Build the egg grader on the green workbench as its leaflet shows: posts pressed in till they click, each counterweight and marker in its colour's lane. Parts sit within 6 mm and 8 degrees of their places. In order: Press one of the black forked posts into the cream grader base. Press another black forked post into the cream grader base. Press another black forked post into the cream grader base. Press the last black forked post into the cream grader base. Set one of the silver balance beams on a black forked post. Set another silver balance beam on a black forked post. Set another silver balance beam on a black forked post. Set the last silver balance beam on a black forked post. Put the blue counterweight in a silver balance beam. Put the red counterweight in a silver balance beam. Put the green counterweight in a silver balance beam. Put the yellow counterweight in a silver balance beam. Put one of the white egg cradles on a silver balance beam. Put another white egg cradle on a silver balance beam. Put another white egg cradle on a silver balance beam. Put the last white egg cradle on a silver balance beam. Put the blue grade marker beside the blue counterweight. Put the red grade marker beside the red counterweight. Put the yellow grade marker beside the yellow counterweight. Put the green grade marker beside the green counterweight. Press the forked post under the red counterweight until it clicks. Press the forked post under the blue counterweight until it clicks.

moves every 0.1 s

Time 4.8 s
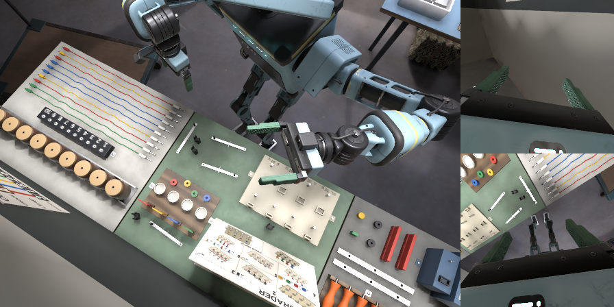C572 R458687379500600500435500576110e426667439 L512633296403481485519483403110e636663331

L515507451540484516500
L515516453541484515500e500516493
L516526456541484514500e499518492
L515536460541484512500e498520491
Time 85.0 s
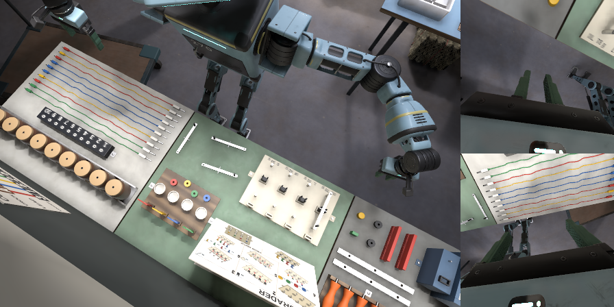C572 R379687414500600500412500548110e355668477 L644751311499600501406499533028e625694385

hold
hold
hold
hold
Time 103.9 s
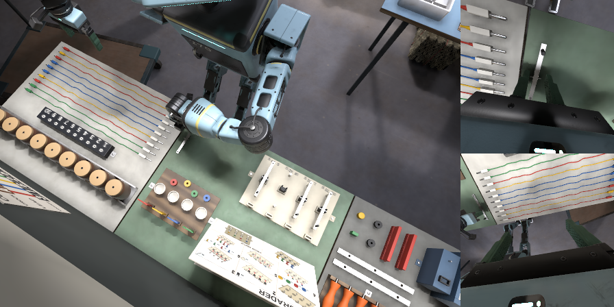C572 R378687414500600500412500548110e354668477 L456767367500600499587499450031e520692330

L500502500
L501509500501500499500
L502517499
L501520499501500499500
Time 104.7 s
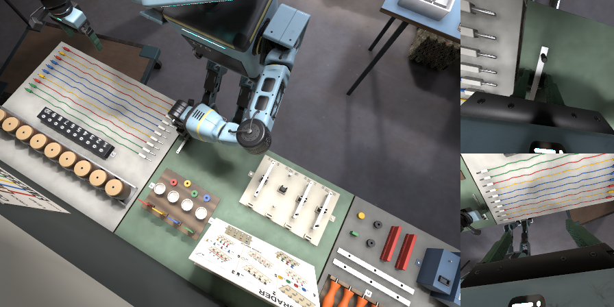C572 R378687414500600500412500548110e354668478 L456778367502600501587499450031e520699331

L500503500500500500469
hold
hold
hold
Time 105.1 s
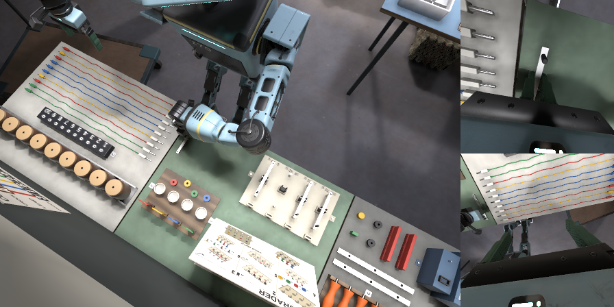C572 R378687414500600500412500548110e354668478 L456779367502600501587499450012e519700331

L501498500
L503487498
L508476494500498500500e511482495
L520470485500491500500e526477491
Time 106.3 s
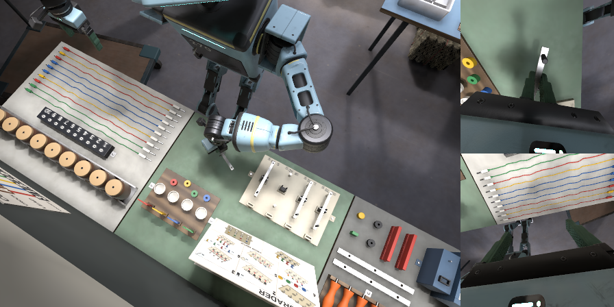C572 R378687414500600500412501548110e354668478 L489758342501600501584499554011e566686329

L542492469500451499500e545499515
L542492469499450499500e542499517
L542493469499451499500e537499518
L543495469500451499500e535501519
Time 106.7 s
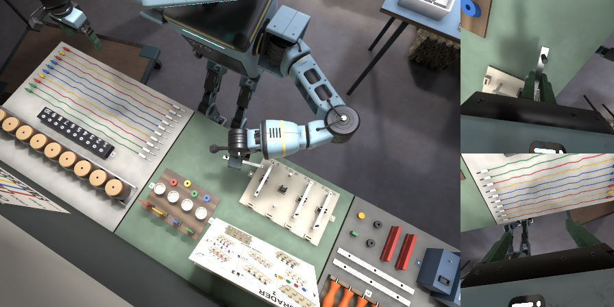C572 R378687414500600500412501548110e354668477 L510755327501600501516499599011e585686337

L541493469499452500500
L542495469499452500500
L543497469500452500500
L545498467500453499500
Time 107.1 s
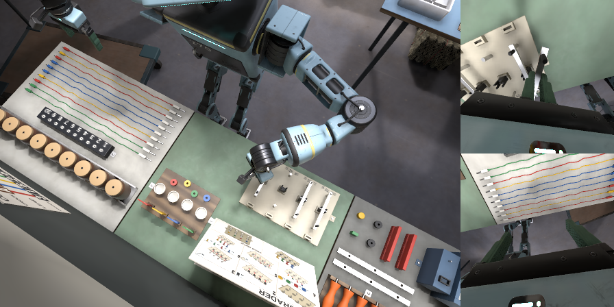C572 R378687414500600500412501548110e354668478 L528752313500600501447499585011e598687345

L547501465500458499500
L544507468499471500500
L539512472499483500500
L525517481499492499500
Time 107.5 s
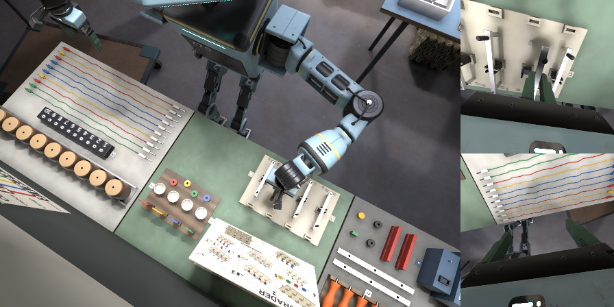C572 R378687414500600500412500548110e354668478 L545754301500600501415500553011e604689351

L512519491e499501499
L503513497e499499499
L500504499
hold
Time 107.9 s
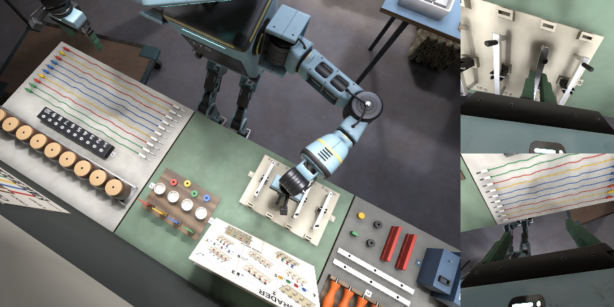C572 R378687414500600500412500548110e354668478 L550760297501600500413501549011e603689350

hold
L500500501
L501501502501500500500
L501503502
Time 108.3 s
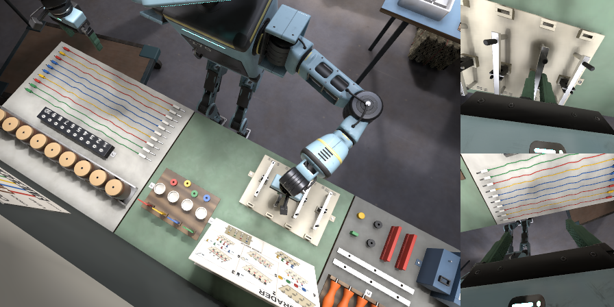C572 R378687414500600500412500548110e354668478 L550761298501600501413501549011e603689350

L500505501
L500507500
L500508499
L500508500
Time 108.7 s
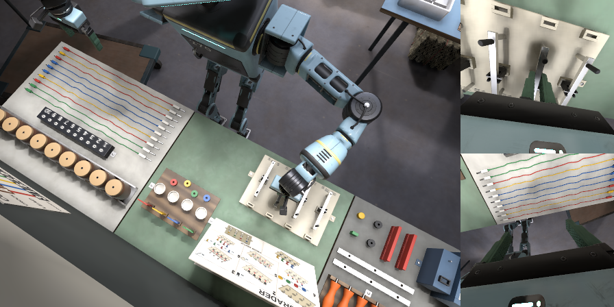C572 R378687414500600500412500548110e354668478 L550764298501600501413500549011e603690350

L500507500
L500505500
L500504501
hold
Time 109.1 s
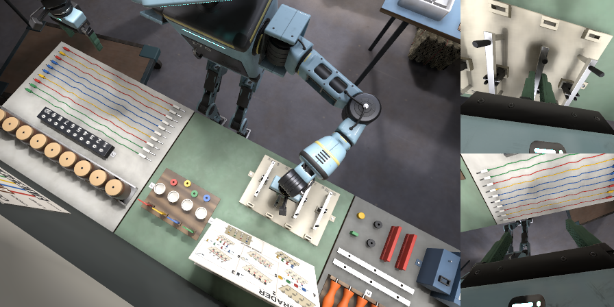C572 R378687414500600500412500548110e354668478 L550766298501600501413501549011e603690350

hold
hold
L500500500500500500517
hold
hold
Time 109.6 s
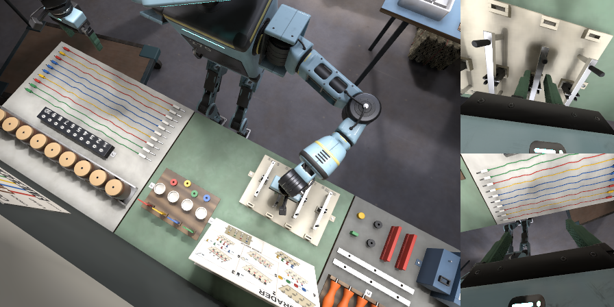C572 R378687414500600500412500548110e354668478 L550766298501600501413501549028e603691350

L500500500
L499493500
L498480500
L489469500
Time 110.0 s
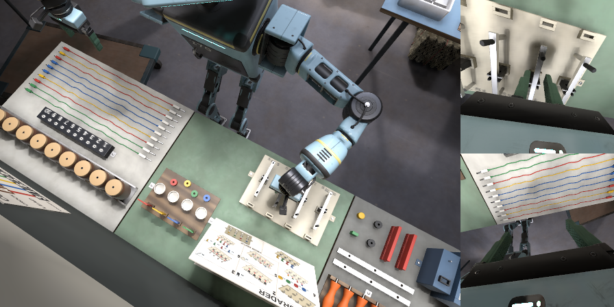C572 R378687414500600500412500548110e354668478 L550762298501600501413501549028e603690350

L474466499
L458473498500501500513e477489480
L446486498e467489474
L439495498
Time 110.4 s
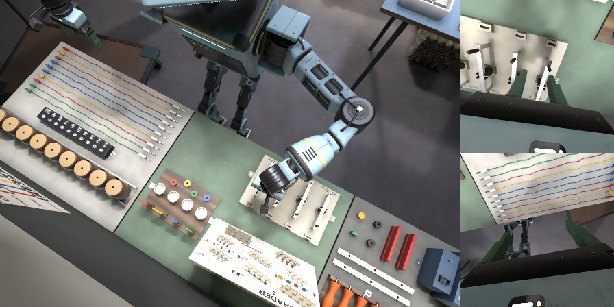C572 R378687414500600500412500548110e354668477 L530751297501600500413501550041e594686343

L438501498
L437504498
L436505498e448498478
L437506498e447500482
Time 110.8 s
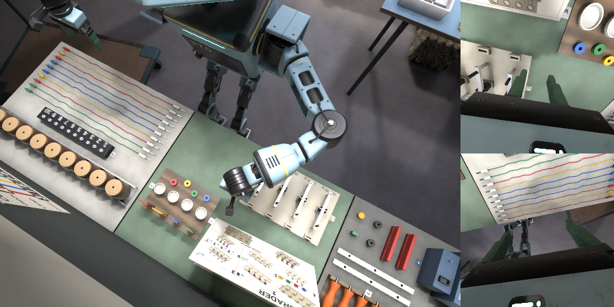C572 R378687414500600500412500548110e354668477 L503752296502600501413501550041e573685332

L438507497e445502486
L443514498e447507490
L451522498e452511494
L465528499
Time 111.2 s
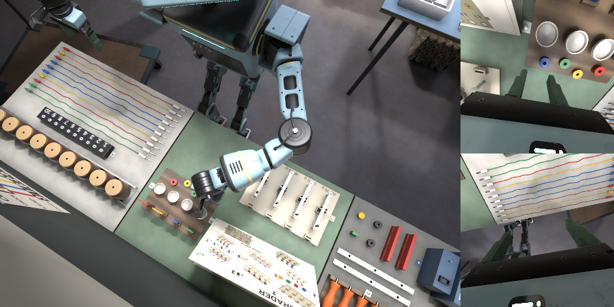C572 R378687414500600500412500548110e354668477 L481758295502600501413501550041e549688327

L482526499
L493519499
L499509499
L500502500
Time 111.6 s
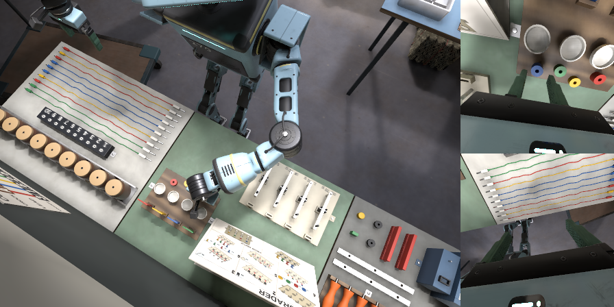C572 R378687414500600500412500548110e354668477 L476766295501600501413501550041e543692327

hold
hold
L500508500
L500516500499499501500
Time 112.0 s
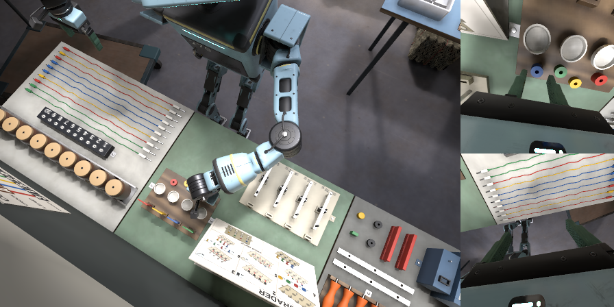C572 R378687414500600500412500548110e354668477 L476769295501600500413501550041e543693327

L500519500
L501517499499500500500
L500514500
L500509500
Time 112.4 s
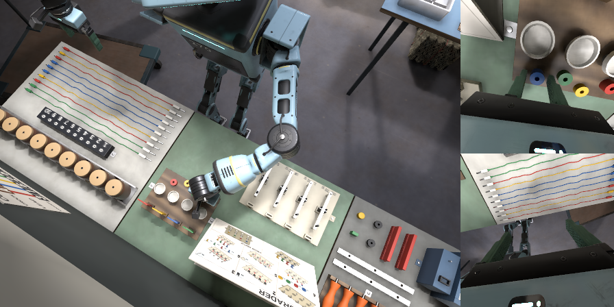C572 R378687414500600500412500548110e354668477 L476775295501600499413501550041e543697327

L500505500
L500503500500500500460
hold
hold
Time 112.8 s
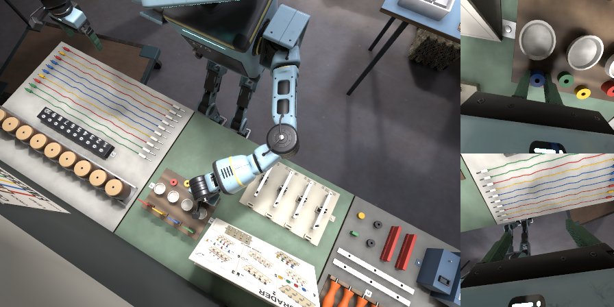C572 R378687414500600500412500548110e354668477 L476777295501600499413501550027e542698327

hold
L501498500
L504491499
L510482497e511487499
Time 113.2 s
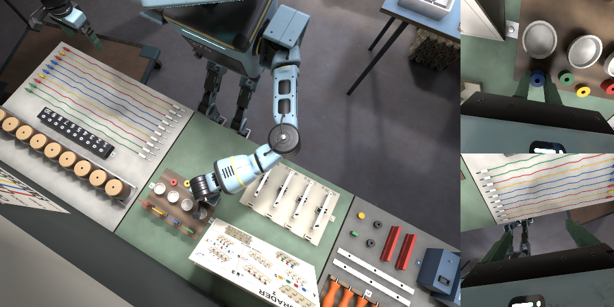C572 R378687414500600500412500548110e354668477 L477774295501600499413501549027e543697327

L525478493e524485500
L540478489e537486502
L549481487e542489504
L552482486501500500500e542490506
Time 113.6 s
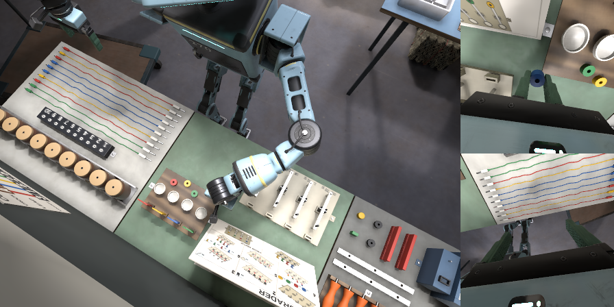C572 R378687414500600500412500548110e354668477 L495765290500600499413501549027e557691328

L553484486e540492508
L554486485e538494510
L554487485e536496512
L555488485e532496512
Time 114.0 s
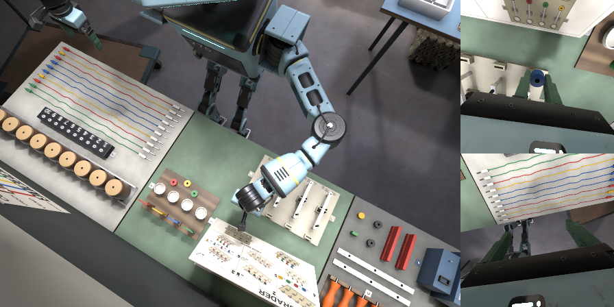C572 R378687414500600500412501548110e354668477 L518759284500600500413500550027e574689332

L555488485e530496513
L555489486e528498513
L554489486e524499512
L554490486e521499512
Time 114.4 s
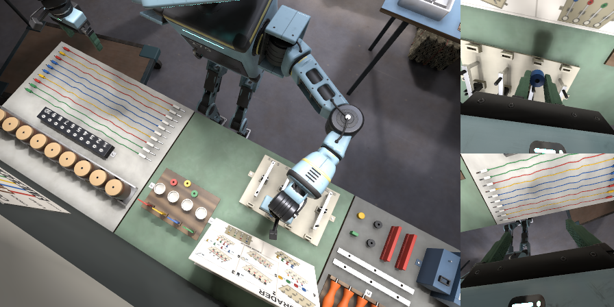C572 R378687414500600500412500548110e354668477 L542754277500600500413500550027e587688338

L554489485e517498510
L556491485e515499510
L554492485e510499506
L553494486501500499500
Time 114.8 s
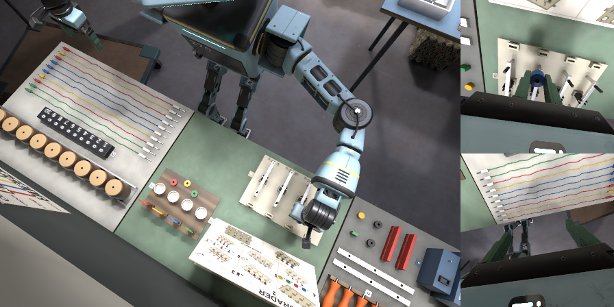C572 R378687414500600500412500548110e354668477 L563751271500600500413500550027e593687342

L547498488
L539500490
L526506493
L514510496
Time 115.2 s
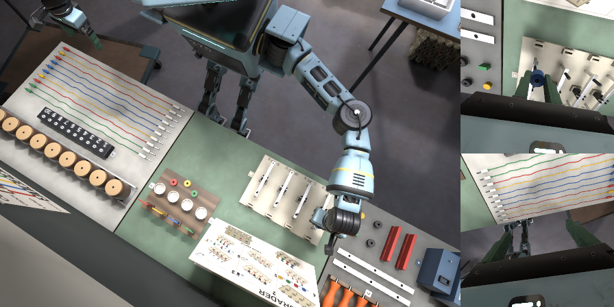C572 R378687414500600500412500548110e354668477 L580752267500600501413499550027e593688342

L505508498
hold
hold
hold
hold
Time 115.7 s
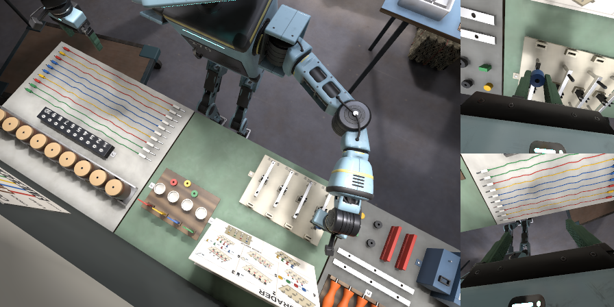C572 R378687414500600500412500548110e354668477 L581753267501600501413500550027e593689342

L500503501499500500500
L500508501498500500500
L501512501
L501514500
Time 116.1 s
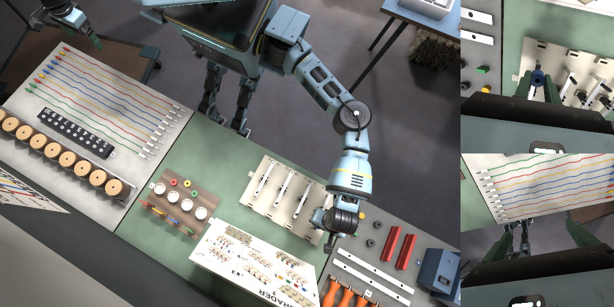C572 R378687414500600500412500548110e354668477 L581757267501600500413501550027e594690342

L500515500
L499515500
L500512500
L500507500
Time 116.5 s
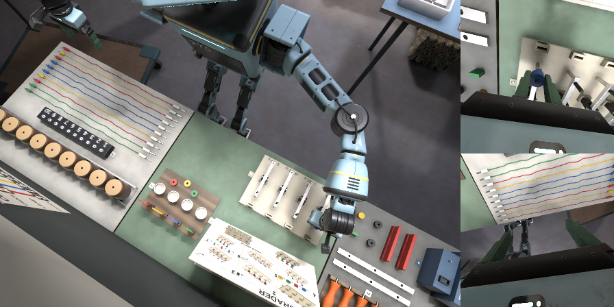C572 R378687414500600500412500548110e354668477 L581763267501600500413501550027e593692342

hold
hold
L500500500500500500514
hold
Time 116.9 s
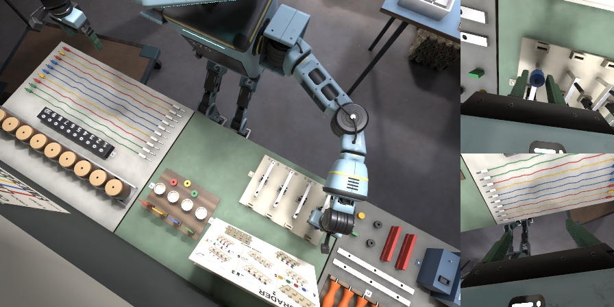C572 R378687414500600500412500548110e354668477 L581763267501600500413501550041e593692342

hold
hold
L500498500
L499489500
L497478501
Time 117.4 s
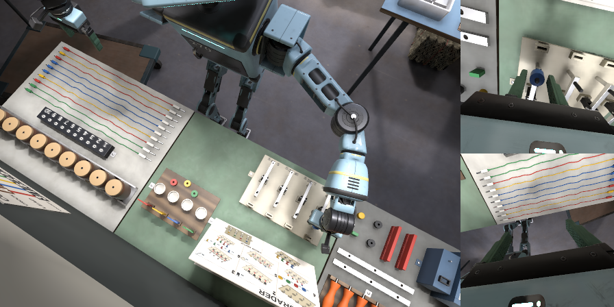C572 R378687414500600500412500548110e354668477 L581762267501600500413501550040e593692342

L487473504
L475474508e504487503
L460478512
L450483516
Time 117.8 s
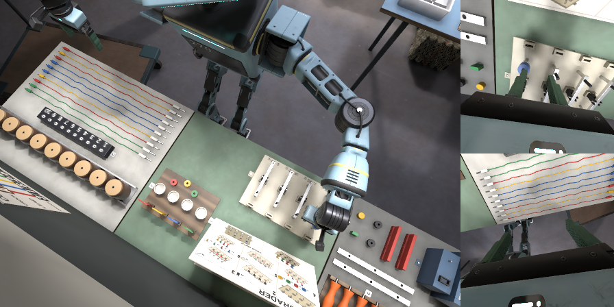C572 R378687414500600500412500548110e354668477 L574751269501600499413501550040e595687343

L445488518
L443492518
L442496518e485495490
L443498518e481493488
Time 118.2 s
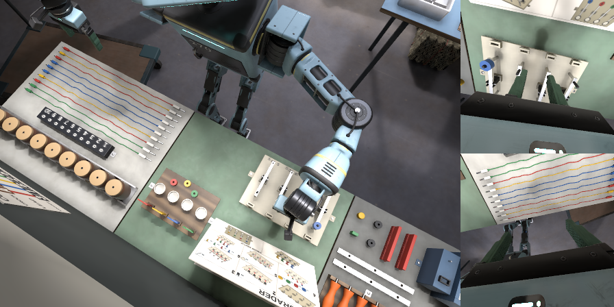C572 R378687414500600500412500548110e354668477 L550747277501600499413502550040e591685341

L443499518
L443501518501500501500
L443502518
L443503518e468496485
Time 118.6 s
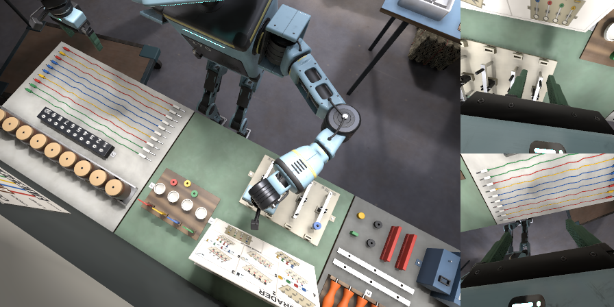C572 R378687414500600500412500548110e354668478 L522747286501600500413501549040e581684335

L444503518
L443503518
L443504518
L443506517
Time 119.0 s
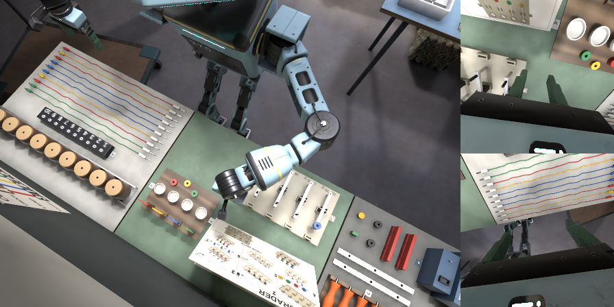C572 R378687414500600500412500548110e354668477 L497748294501600500413501549040e565684329

L443506518e454500492
L444507518e453500495
L444508518e452502498
L445511518
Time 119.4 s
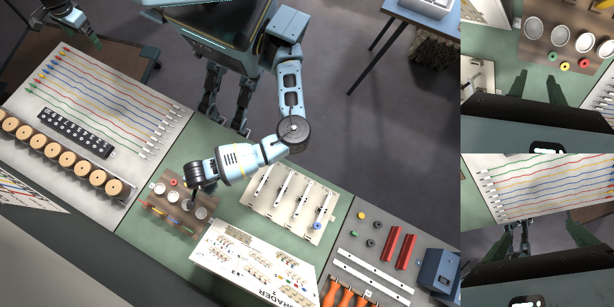C572 R378687414500600500412500548110e354668477 L472751302501600500413501549040e544684327

L445513518
L446515517500500500500
L451520515
L459523513e458513512
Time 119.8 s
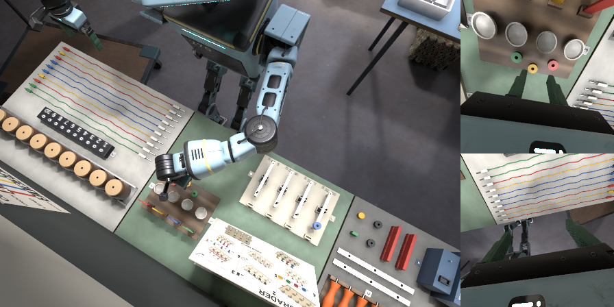C572 R378687414500600500412500548110e354668477 L449758309501600500413501549040e522690330

L474523508
L486520504
L496513501
L499505500
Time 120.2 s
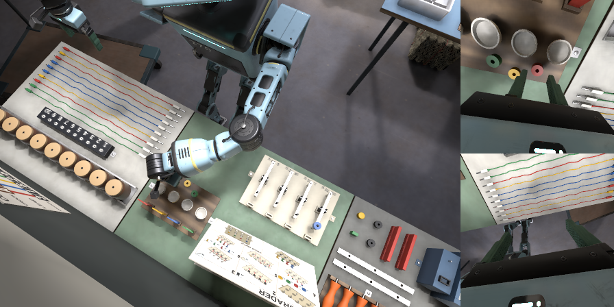C572 R378687414500600500412500548110e354668477 L442766312501600500413501549040e513695333

hold
hold
L500507500
L500515500
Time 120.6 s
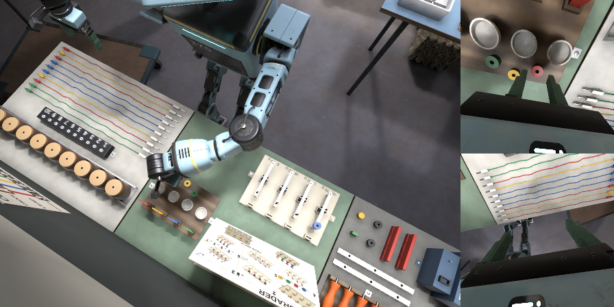C572 R378687414500600500412500548110e354668477 L442768311501600499413501549040e513695333

L500519500
L500518500
L500514500
L500509500
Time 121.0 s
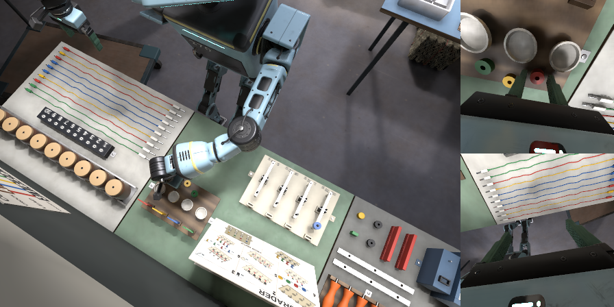C572 R378687414500600500412500548110e354668477 L442775312501600500413501549040e512700334

L500505500
L500503500500500500460
hold
hold
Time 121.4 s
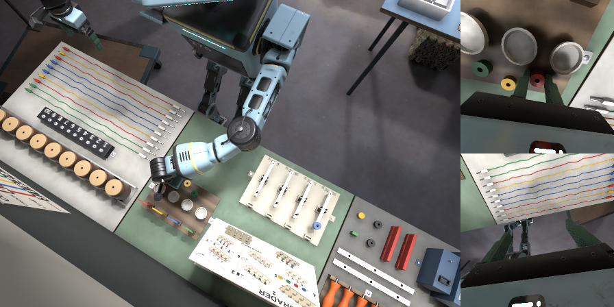C572 R378687414500600500412500548110e354668477 L442777311501600500413501549030e512701334

hold
L500498500
L504489499
L510478497e513484493
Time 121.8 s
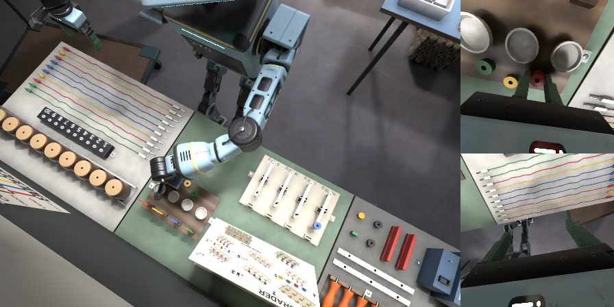C572 R378687414500600500412500548110e354668477 L442775311501600500413501550027e513700334

L524473493e527479488
L539473489501500500500e541480485
L550476486e550483486
L553479485e552485490
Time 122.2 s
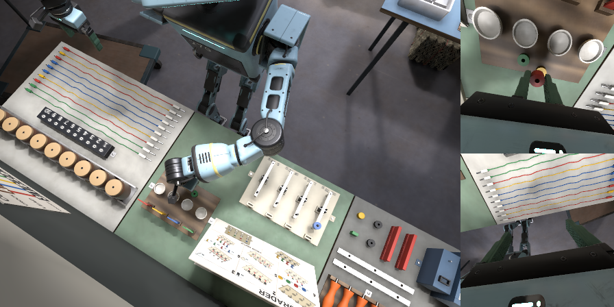C572 R378687414500600500412500548110e354668477 L460762306501600500413501549027e530691328

L555483485e551489494
L556485485e552491498
L556486484e551491502
L557488484e549493505
